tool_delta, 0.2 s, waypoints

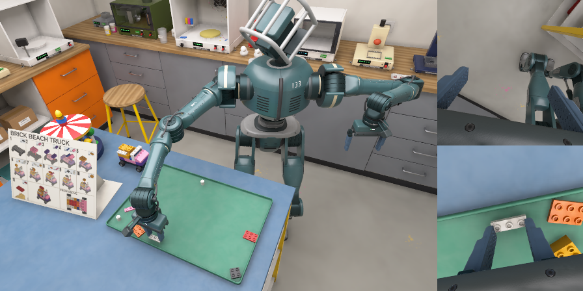R -268 878 538, -1 100 1, -91 -2 40, 40. L 535 759 831, 1 100 0, -100 1 6, 110. Base. Camera 906, -3 66 75, 100 5 0

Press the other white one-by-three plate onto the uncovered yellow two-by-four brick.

R434534463500501501489 L499500500499500500500 B500500500
